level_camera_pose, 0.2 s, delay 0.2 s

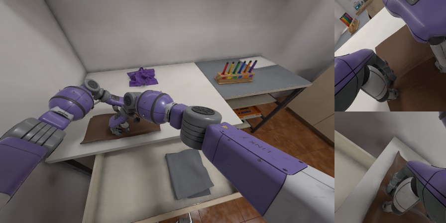R -234 511 305, 0 100 0, -98 0 -21, 20, tips 15 27 125, 21 63 126, 4 61 125, -13 60 121. L -256 510 434, 0 100 4, -98 1 -21, 18, tips 15 -28 125, 24 -62 126, 6 -60 126, -10 -40 66. Base. Head 0 49. Camera 1327, 0 75 66, 100 0 0
R441628326500600500402500479020t500500500i500500500m500500500r500500500 L436628359500600504402501479018t500500500i500500500m500500500r500500500 B500500500 E500500

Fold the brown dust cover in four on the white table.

R442629326500600500402500479000t500509500i500490499m500492500r500492500 L436628358499600504402500480000t500494499i499503499m500510500
